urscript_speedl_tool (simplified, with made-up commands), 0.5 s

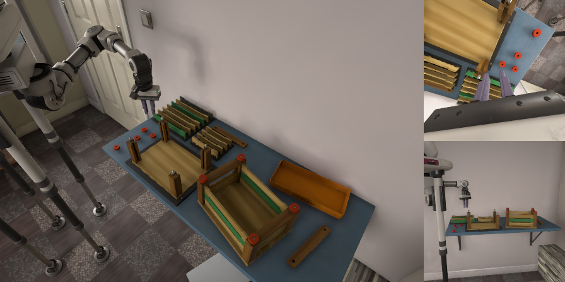R -271 674 871, 0 100 -1, -100 0 7, 21. Base. Camera 873, 0 70 71, 100 -1 0

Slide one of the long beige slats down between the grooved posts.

speedl(in_tool([-0.195, -0.097, 0.085, 0.01, -0.02, -1.15]), a=5)
rq_move(206)
set_base([0.000, 0.000, 0.000])
